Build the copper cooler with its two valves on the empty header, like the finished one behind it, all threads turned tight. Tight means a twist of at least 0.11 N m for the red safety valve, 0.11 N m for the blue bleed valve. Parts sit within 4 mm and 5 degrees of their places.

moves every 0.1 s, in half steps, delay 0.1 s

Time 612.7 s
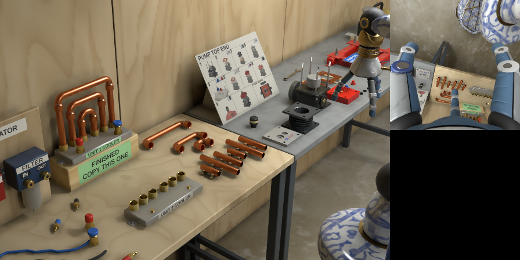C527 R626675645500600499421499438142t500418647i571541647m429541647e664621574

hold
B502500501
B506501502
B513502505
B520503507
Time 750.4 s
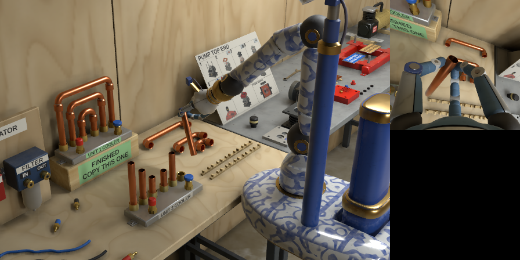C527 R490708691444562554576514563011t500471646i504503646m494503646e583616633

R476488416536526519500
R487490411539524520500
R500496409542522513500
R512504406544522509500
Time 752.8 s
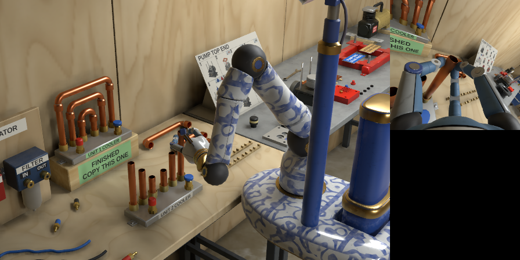C527 R491709651465504593593496535011t500471646i504503646m494503646e536632617

R500518507494498499500
R499516506496500501500
R498512504497500499500
R499506503
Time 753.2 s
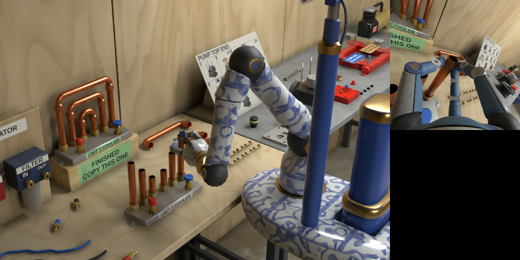C527 R491713652465507593593497536011t500471646i504503646m494503646e534633618

hold
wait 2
R502500499t500513495i483490488m516491489
R501500497t500499500i499500500m501500500
R501498494i501500500m499500500
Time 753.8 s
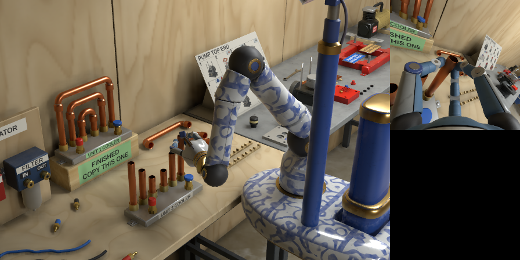C527 R491713653464508593593497536011t500471646i504503647m494503646e534633618

R503494491t500499500i501501500m499501500
R508486483t500499500i501501499m499501499
R508480476498500501500t500498500i502501499m499501499
R502472474492498498500t500491500i510505500m490506500
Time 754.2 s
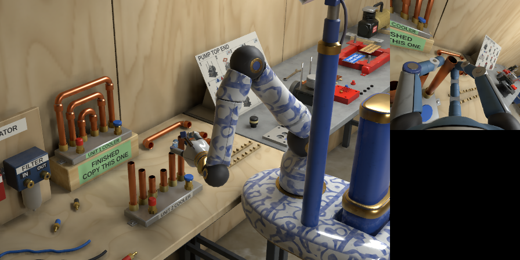C527 R492712650464508593593497536017t500468646i506505647m492504647e535633617

R492470474484496498500t500486500i520511500m480512500
R470474477471490503500t500487500i523513500m478513500
R447480482459482508500t500493500m484509500
R428482497459478517500t500499500
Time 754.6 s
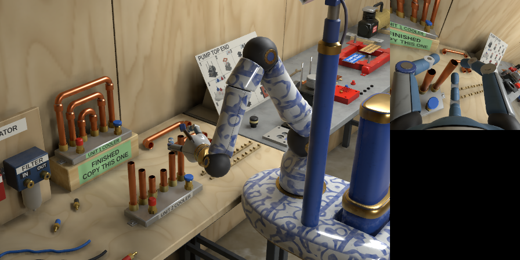C527 R489707644460520590592502540048t500456646i522513647m477513646e545626620

R414482511458476527500t500503500
R410490530462476532500t500504500m499501500
R413496550464478533500t500505500
R424510567464480526500t500504500
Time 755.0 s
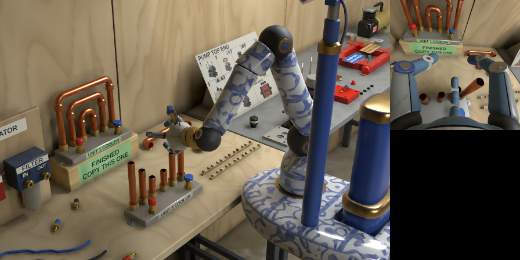C527 R470704646442536573581532549061t500456646i531518647m469518646e555621627

R438522581466482518500t500505500
R458534590468486506500t500505500
R476544595469488496500
R495548599471490488500
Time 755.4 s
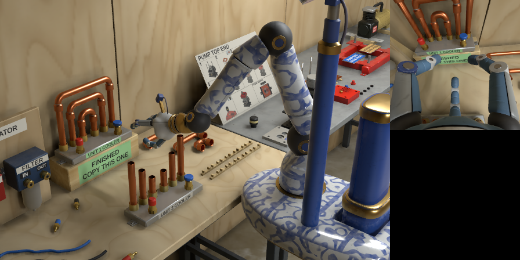C527 R456709662429544555570555547058t500462647i531518647m469518646e555621634

R511548600475492483500
R526546598477492477500
R537542596478492474500
R547536593480490473500
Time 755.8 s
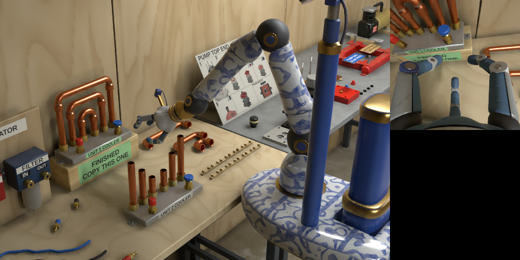C527 R457719683432562540574554540057t500464647i531518647m469518646e555622644

R555532588481488472500
R562526584480484470500
R569524579478482467500
R573526571477484465500
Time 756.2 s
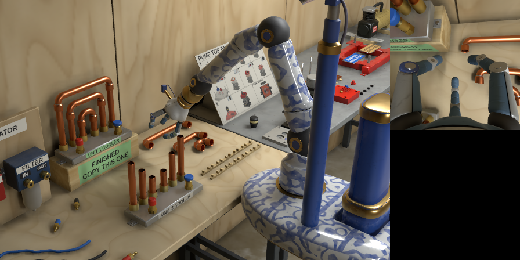C527 R469727702445580523580544540057t500464647i531518647m469518646e557624656

R576532560476486460500
R577544548479494457500
R576552539484504453500
R570552533490512452500
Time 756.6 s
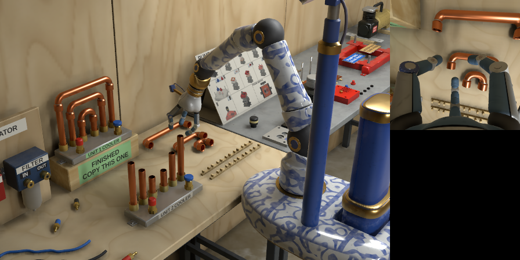C527 R487735715469595503587527542057t500464647i531518647m469518646e553629665

R561548527496516454500
R536528515500510471500
R509508503502504489500
hold
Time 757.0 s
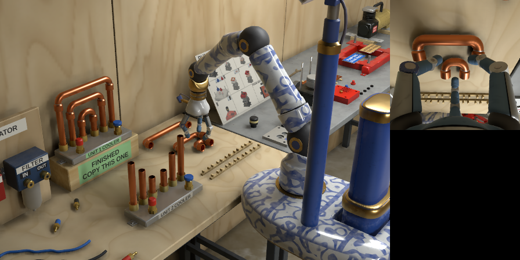C527 R500744721499600500594501534057t500464647i531518647m469518646e544636669

hold
hold
hold
R499500498
R499502496
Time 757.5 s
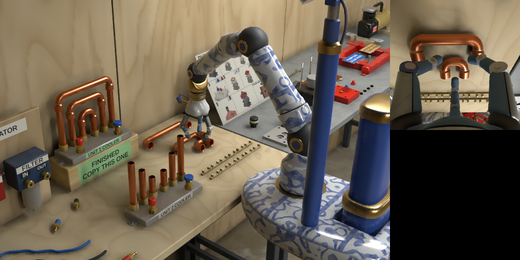C527 R500744721500600500594500533057t500464647i531518647m469518646e543636669

hold
hold
R500498500
hold
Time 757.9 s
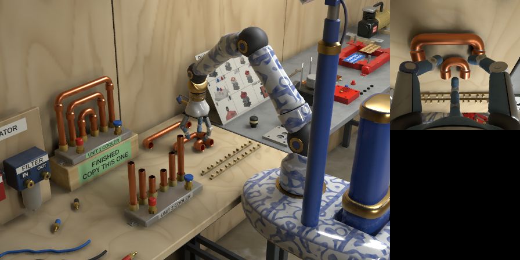C527 R500745720500600501594500533057t500464647i531518647m469518646e543636668

R500510500t500505500i496497500m504498500
R500526500500498500500
R500536500t500505500i496497500m504498500
R500536500500498500500t500505500i496498500m504498500
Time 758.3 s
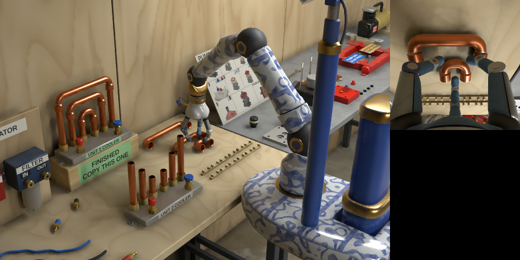C527 R500748721500600500594500534049t500468647i528516647m472517646e542637669

R500524500t500505500i496498500m504498500
R501510502t500505500i496498500m504498500
Rt500505500i496498500m504498500
Rt500505500i496499500m504498500
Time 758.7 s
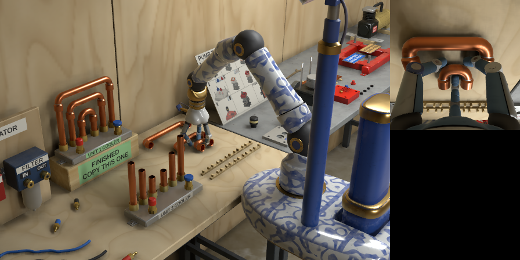C527 R500753721500600501594500535038t500474646i523513646m476514646e540639671

Rt500505500i496498500m504497500
Rt500505500i496498500m504497500
Rt500505500i496498500m504497500
Rt500505500i496498500m504498500
